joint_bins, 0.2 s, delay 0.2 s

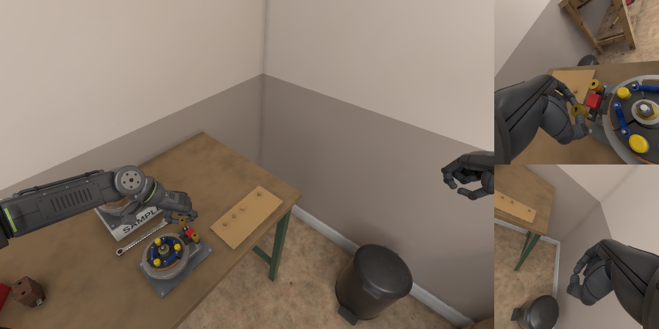R joints 123 101 -110 115 91 -66 -3, 421 -428 291, 0 0 -100, 95 31 0, 0, tips 15 32 90, 16 47 92, 5 37 62, -8 34 55, -18 33 50. L joints 70 51 -92 91 108 -47 -55, 501 164 86, 0 0 -100, -14 99 0, 7, tips 15 -25 90, 15 -52 92, 5 -38 53, -9 -35 47, -18 -35 43. Torso joints 766. Base. Camera 136 -4 642, 73 -2 -68, -3 -100 0

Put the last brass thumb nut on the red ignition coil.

128 128 128 128 128 128 128 0 128 128 128 128 128 128 128 128 128 128 128 128 128 128 128 123 130 131 127 133 132 120 0 128 128 128 128 128 128 128 128 128 128 128 128 128 128 128 128 128 128 128
